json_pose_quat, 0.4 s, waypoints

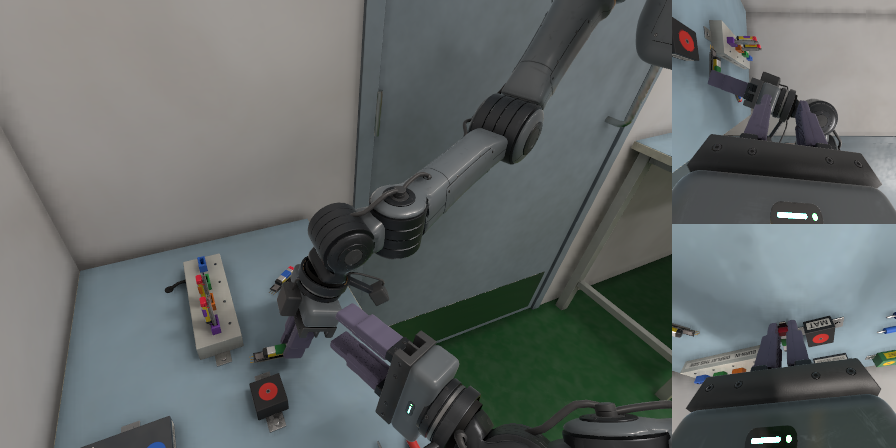R 663 -107 43, 34 -6 -94, 17 99 0, 13. L 624 -10 172, 32 -95 0, -17 -5 98, 36. Base. Camera 766 233 547, -36 -71 -61, -90 44 2
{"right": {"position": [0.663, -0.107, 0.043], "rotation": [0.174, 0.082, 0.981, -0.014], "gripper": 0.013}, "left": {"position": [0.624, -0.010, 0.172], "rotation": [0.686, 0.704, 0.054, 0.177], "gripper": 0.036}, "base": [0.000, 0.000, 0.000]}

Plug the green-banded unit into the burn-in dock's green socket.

{"right": {"position": [0.641, -0.096, 0.124], "rotation": [0.208, -0.025, 0.978, 0.013], "gripper": 0.009}, "left": {"position": [0.624, -0.011, 0.172]}}
